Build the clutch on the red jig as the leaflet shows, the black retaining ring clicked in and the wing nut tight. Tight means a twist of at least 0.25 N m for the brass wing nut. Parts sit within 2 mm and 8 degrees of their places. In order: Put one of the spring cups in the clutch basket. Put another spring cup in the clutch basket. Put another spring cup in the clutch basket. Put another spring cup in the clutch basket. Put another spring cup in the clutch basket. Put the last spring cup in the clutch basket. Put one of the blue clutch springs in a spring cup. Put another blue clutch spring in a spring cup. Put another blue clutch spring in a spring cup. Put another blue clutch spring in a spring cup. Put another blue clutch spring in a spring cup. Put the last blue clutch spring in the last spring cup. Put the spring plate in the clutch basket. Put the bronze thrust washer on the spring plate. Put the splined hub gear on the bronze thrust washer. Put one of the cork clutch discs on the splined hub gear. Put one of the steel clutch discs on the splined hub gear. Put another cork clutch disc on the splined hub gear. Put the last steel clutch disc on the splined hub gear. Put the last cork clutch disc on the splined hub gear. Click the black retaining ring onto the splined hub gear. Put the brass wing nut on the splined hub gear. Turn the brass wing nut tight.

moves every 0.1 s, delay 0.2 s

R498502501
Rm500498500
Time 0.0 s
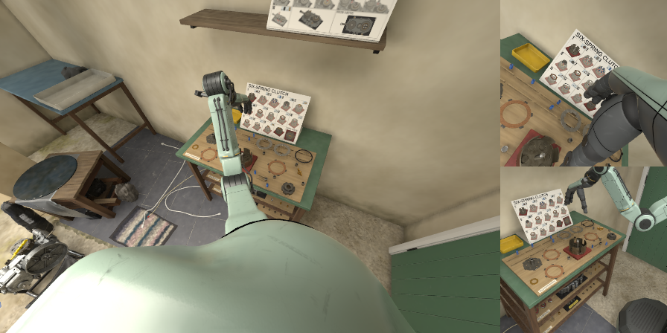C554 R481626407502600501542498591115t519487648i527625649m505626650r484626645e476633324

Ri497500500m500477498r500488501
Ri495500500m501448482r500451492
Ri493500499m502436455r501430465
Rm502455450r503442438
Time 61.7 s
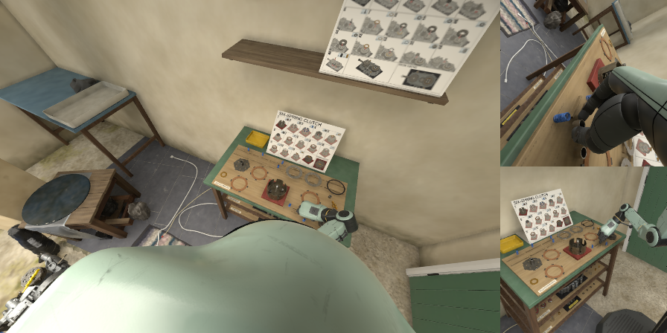C553 R576721330513593535409497542003t520541648i521573649m508554577r486551568e526665263

R484486521500488500500m500499503r500499503
R481485524499485501500t500503499i500497499m500500503
R479483527500483501500
R477483528502482499500r500500501
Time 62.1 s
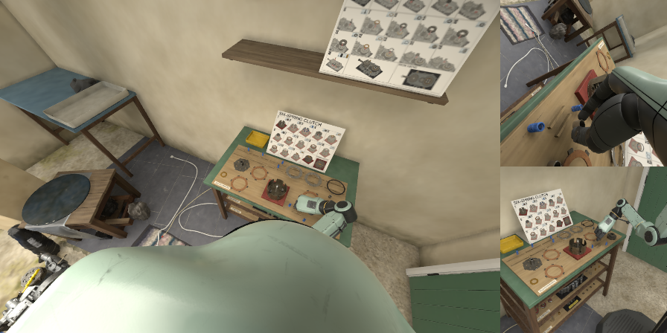C553 R571714335510592537405497532003t520541648i521574650m509553579r486550571e528664267

R475483529503483498500i500496499
R472482531506484497500t501504499
R470483532508484496500i501495499m500500499r500500499
R470485533508484496500m500500498r500500498
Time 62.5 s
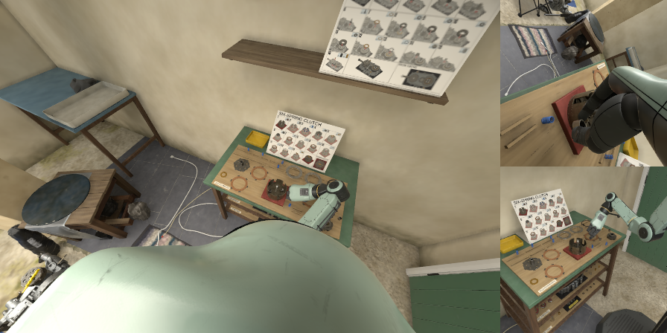C553 R559704348501592540400499503003t520541648i521573650m509553581r487550573e530662275

R471490533507484496500
R473501532503483497500t500505499
R478511529500484498500
R485517522498487500500
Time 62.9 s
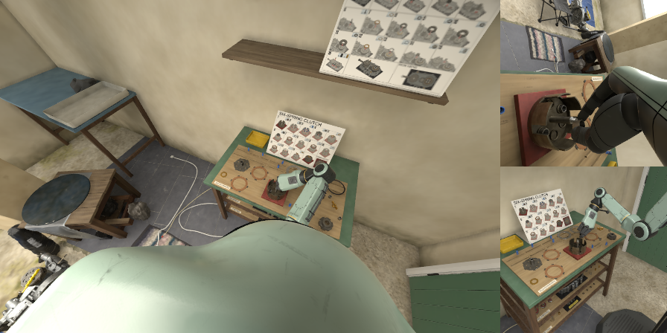C553 R545697362496587549403508479003t520541648i521572650m509553580r487550571e529660282

R491518515497490500500
R496512509498494500500
hold
Rt501504499i500497499
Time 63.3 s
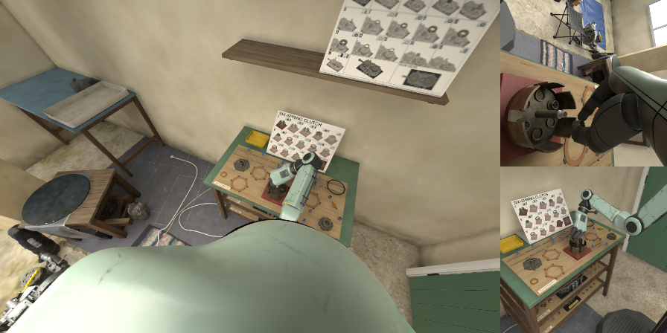C553 R537701370488588546409509460003t520541648i521573650m509553579r487550571e530656293

Rt501502499i500498499m500500501
Rr500500501
Rm499500502r500500502
R501504505t500503500
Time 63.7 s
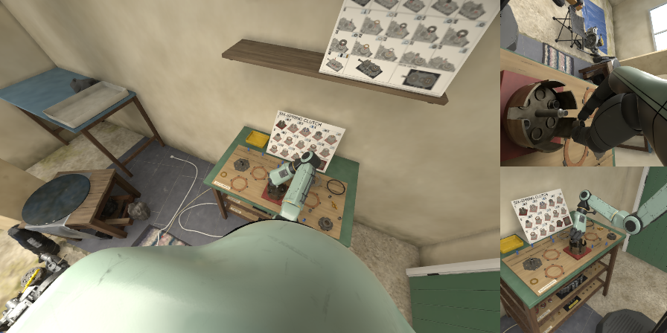C553 R536702371487588545410508457003t520541648i521573650m509553580r487550571e530656294

hold
hold
hold
R501507504499499501500
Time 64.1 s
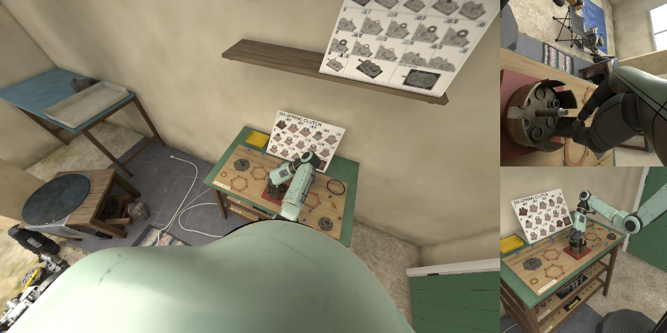C553 R536703371487588545410508457003t520541649i521573650m508553581r487550573e530655294

R501512504497498501500
R502516505495497501500
R503519506494495502500
R502523506492494504500
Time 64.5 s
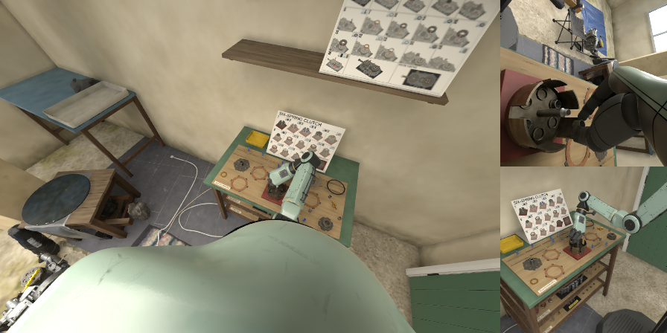C553 R536704371485589543411507455003t520541649i521573650m508553581r487550573e531655296

R500526503490494505500
R499526500492496503500
R498526498495498502500i500496499
R497525496496500502500i500497499
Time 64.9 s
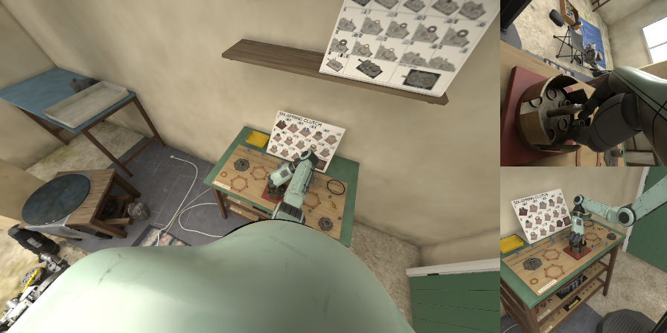C553 R537712372478592532415498447003t520541649i521573650m508553581r487550573e535648305

R496524495
R496523495
R496521496
hold
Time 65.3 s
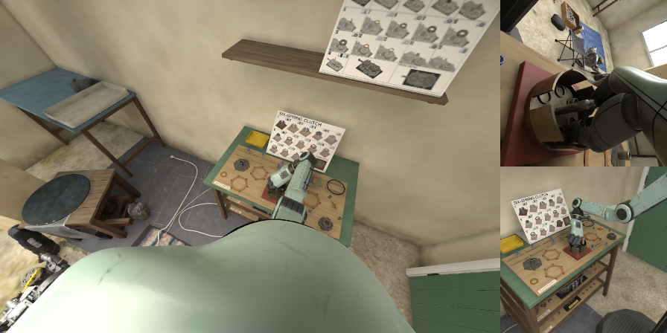C553 R537716372477592531416498446003t520541649i521573649m508553581r487550573e536646308

R497516496
R497515496
hold
R497514498496500502500
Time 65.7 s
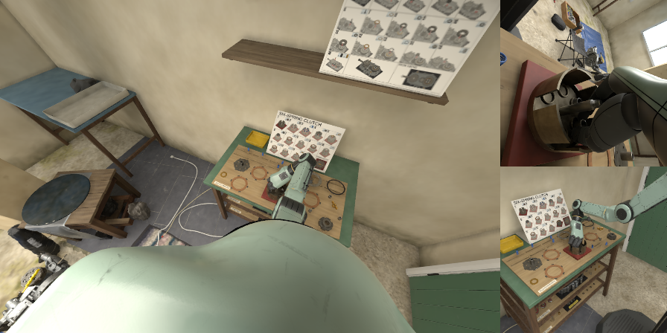C553 R537718371477592531416497446003t520541649i521573649m508553581r487550573e536646308

hold
hold
R498515498
R498515499
